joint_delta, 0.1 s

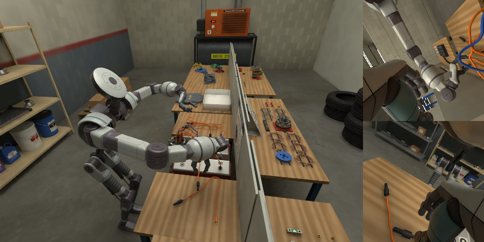R joints 115 23 -104 66 -62 110 44, 740 -144 145, -4 -10 -99, -100 -3 4, 35, tips 22 30 153, 34 86 155, 9 86 154. L joints 75 79 -40 124 -36 32 43, 646 212 451, 86 -49 -15, 49 87 0, 44, tips 21 -26 153, 34 -91 154, 9 -91 154. Torso joints 458. Base. Camera 809 -1121 1148, -16 84 -52, 99 16 -4

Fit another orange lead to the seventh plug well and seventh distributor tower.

R501472462490520468502499i500500500m499500500 L499499500499501500498499t500499500 T501 B500500500
